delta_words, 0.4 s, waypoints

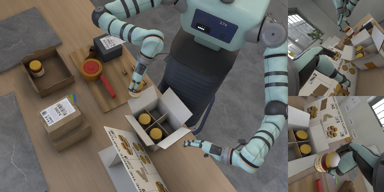R 53 1025 610, -12 99 7, -43 1 -90, 45, tips 12 11 104, 18 69 105, 3 68 105. L 285 1045 344, -39 91 15, 85 42 -32, 81, tips 13 10 103, 18 -89 104, 3 -89 105. Base. Camera 1282, 7 88 48, 100 -8 0

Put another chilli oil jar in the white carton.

R right 125 near 77 tipnear 1 ccw 20 close 15t504534490i498477495m500487497 L right 1t500500500i500500500 B500500500
